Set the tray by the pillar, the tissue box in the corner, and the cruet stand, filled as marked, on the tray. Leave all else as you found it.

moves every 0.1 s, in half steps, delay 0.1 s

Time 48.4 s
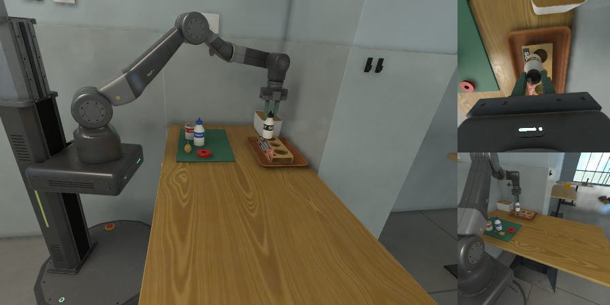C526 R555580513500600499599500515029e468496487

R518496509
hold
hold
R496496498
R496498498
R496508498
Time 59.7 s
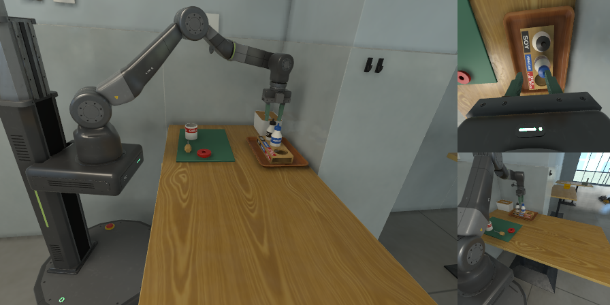C526 R552580501500600500599500515057e468493481

R394516523
R392518522
R392518522
R392518522
R394516523
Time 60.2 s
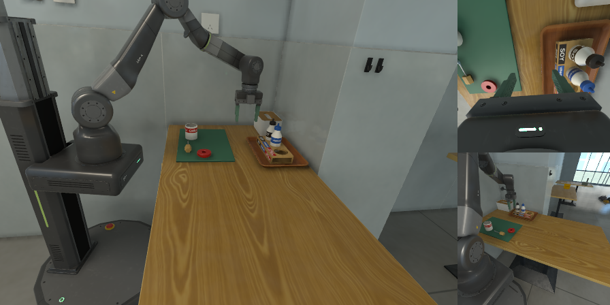C526 R523585508500600500599500515076e450477482

R394516523
R394516523
R392518522
R392518522
R394516523
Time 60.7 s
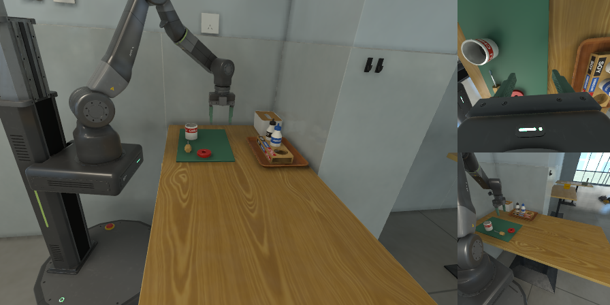C526 R495590514500600500599500515076e435469484

R394516523
R399516521
R409514519
R429512515
R449508509
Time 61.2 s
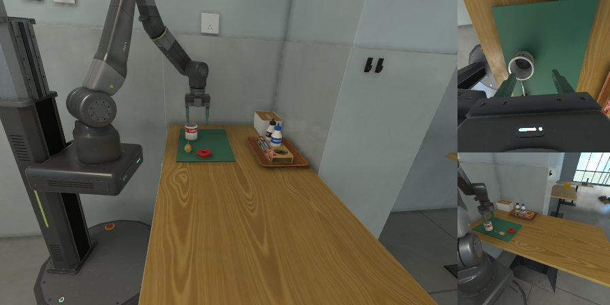C526 R468594520500600500599500515076e421464486

R470504503
R488502501
R498500499
hold
hold
